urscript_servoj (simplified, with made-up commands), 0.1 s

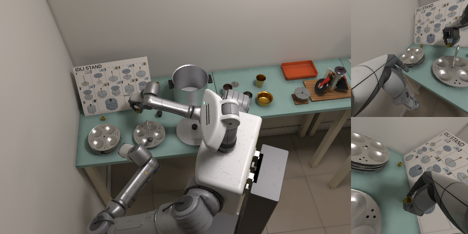R joints 14 25 -5 95 18 -69 15, 642 -397 62, 0 1 -100, 100 -6 0, 8, tips 16 33 134, 17 65 135, 7 48 68, -11 47 60. L joints 54 27 -85 117 15 -78 105, 511 -88 144, -4 -25 -97, -99 12 1, 61, tips 10 2 134, 16 -104 135, 7 -47 80, -11 -43 72. Torso joints 900. Base. Camera -28 572 1564, 24 -54 -81, -94 -35 -5
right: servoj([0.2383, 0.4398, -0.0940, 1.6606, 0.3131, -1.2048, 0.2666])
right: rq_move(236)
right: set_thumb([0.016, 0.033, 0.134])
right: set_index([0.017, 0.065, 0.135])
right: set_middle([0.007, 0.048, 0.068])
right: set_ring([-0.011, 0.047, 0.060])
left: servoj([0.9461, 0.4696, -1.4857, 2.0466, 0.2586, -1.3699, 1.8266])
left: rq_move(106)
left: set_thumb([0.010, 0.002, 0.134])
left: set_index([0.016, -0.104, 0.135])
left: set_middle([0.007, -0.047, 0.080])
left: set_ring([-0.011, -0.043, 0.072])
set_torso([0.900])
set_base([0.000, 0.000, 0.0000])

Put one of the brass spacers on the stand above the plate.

right: servoj([0.2120, 0.4359, -0.0941, 1.8120, 0.2946, -1.3250, 0.3089])
right: rq_move(255)
right: set_thumb([0.017, 0.041, 0.132])
right: set_index([0.018, 0.057, 0.133])
left: servoj([0.9458, 0.4701, -1.4859, 2.0477, 0.2579, -1.3705, 1.8269])
left: set_thumb([0.010, 0.001, 0.133])
left: set_middle([0.007, -0.047, 0.081])
